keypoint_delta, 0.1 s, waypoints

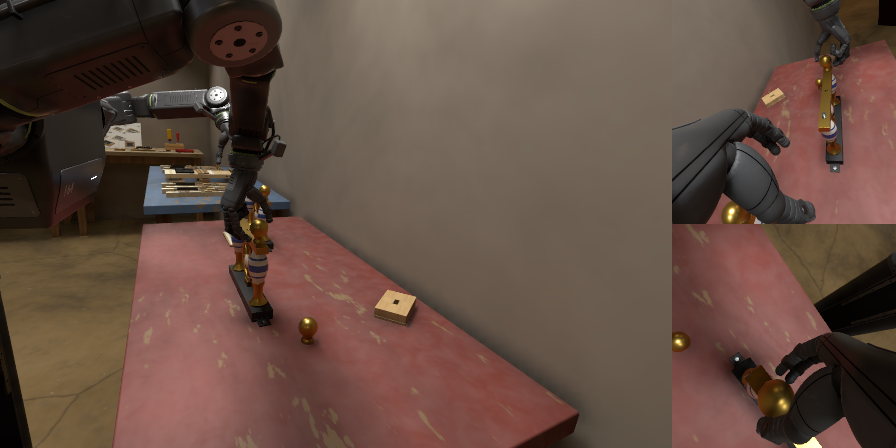R -143 195 649, 41 85 33, -66 53 -54, 44, tips 13 11 104, 20 68 106, 6 67 105, -8 34 55, -18 33 50. L -299 109 982, -14 95 -26, -87 1 49, 58, tips 12 -4 104, 20 -74 105, 5 -74 105, -8 -34 56, -18 -33 50. Camera 386, 2 27 96, 100 -7 0

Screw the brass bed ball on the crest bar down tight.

R528499480425499557469503517t500500500i500500499m500501500l500500499 L501500500495499502503500497t500500500i500500500m499500500r500500498l500501500
